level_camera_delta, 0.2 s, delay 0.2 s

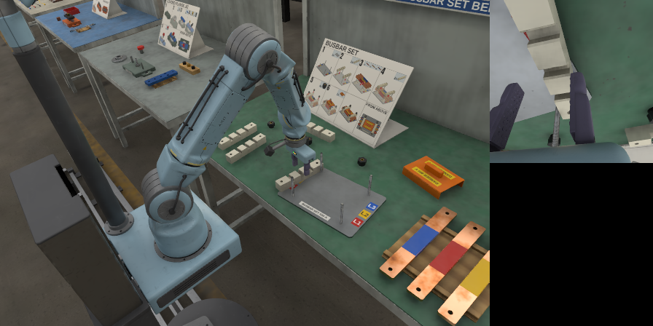R 79 760 901, 0 100 0, -52 0 86, 50. Camera 824, -8 63 77, 99 12 0

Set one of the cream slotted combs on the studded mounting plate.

R500518500500500500500
